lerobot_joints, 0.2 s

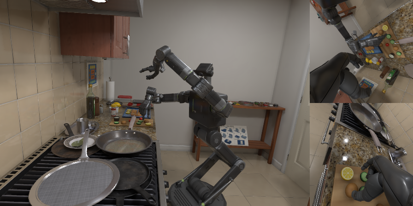R joints 76 49 -56 115 75 -78 17, 473 -143 975, 0 0 -100, 73 68 -1, 44, tips 15 7 124, 15 87 126, 7 43 74, -10 40 66, -21 39 59. L joints 125 20 -74 55 133 -83 -133, 548 1 1324, 66 -63 -40, 74 46 49, 66, tips 15 -6 124, 24 -88 125, 6 -87 126, -10 -40 66, -22 -39 60. Torso joints 243. Base. Camera 959 1204 1417, -37 -90 -22, -93 37 6
{"right_j1.pos": 76.2, "right_j2.pos": 49.0, "right_j3.pos": -56.2, "right_j4.pos": 114.6, "right_j5.pos": 75.3, "right_j6.pos": -77.6, "right_j7.pos": 17.4, "right_grip.pos": 45, "right_thumb_x.pos": 14.7, "right_thumb_y.pos": 6.6, "right_thumb_z.pos": 124.1, "right_index_x.pos": 14.7, "right_index_y.pos": 87.0, "right_index_z.pos": 125.7, "right_middle_x.pos": 6.6, "right_middle_y.pos": 43.3, "right_middle_z.pos": 74.3, "right_ring_x.pos": -10.1, "right_ring_y.pos": 40.5, "right_ring_z.pos": 65.9, "right_little_x.pos": -20.9, "right_little_y.pos": 39.4, "right_little_z.pos": 59.4, "left_j1.pos": 125.2, "left_j2.pos": 19.6, "left_j3.pos": -74.3, "left_j4.pos": 55.2, "left_j5.pos": 132.6, "left_j6.pos": -83.4, "left_j7.pos": -132.5, "left_grip.pos": 69, "left_thumb_x.pos": 15.4, "left_thumb_y.pos": -6.3, "left_thumb_z.pos": 124.0, "left_index_x.pos": 23.9, "left_index_y.pos": -87.5, "left_index_z.pos": 125.3, "left_middle_x.pos": 6.3, "left_middle_y.pos": -87.4, "left_middle_z.pos": 125.5, "left_ring_x.pos": -9.9, "left_ring_y.pos": -39.9, "left_ring_z.pos": 65.9, "left_little_x.pos": -21.6, "left_little_y.pos": -38.9, "left_little_z.pos": 59.7, "t1.pos": 242.8, "forward.pos": 0.0, "left.pos": 0.0, "turn_left.pos": 0.0}

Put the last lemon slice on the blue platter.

{"right_j1.pos": 74.8, "right_j2.pos": 45.8, "right_j3.pos": -58.5, "right_j4.pos": 116.1, "right_j5.pos": 71.0, "right_j6.pos": -76.6, "right_j7.pos": 21.1, "right_grip.pos": 45, "right_thumb_x.pos": 14.7, "right_thumb_y.pos": 6.7, "right_thumb_z.pos": 124.2, "right_index_x.pos": 14.7, "right_index_y.pos": 87.2, "right_index_z.pos": 125.7, "right_middle_x.pos": 6.6, "right_middle_y.pos": 43.3, "right_middle_z.pos": 74.4, "right_ring_x.pos": -10.1, "right_ring_y.pos": 40.4, "right_ring_z.pos": 65.9, "right_little_x.pos": -21.3, "right_little_y.pos": 39.4, "right_little_z.pos": 58.8, "left_j1.pos": 125.3, "left_j2.pos": 19.6, "left_j3.pos": -74.2, "left_j4.pos": 55.1, "left_j5.pos": 132.6, "left_j6.pos": -83.4, "left_j7.pos": -132.5, "left_grip.pos": 69, "left_thumb_x.pos": 15.4, "left_thumb_y.pos": -6.3, "left_thumb_z.pos": 123.9, "left_index_x.pos": 23.9, "left_index_y.pos": -87.5, "left_index_z.pos": 125.2, "left_middle_x.pos": 6.3, "left_middle_y.pos": -87.6, "left_middle_z.pos": 125.6, "left_ring_x.pos": -9.9, "left_ring_y.pos": -39.9, "left_ring_z.pos": 65.9, "left_little_x.pos": -21.4, "left_little_y.pos": -38.9, "left_little_z.pos": 59.7, "t1.pos": 242.3, "forward.pos": -0.3, "left.pos": -0.1, "turn_left.pos": 0.0}
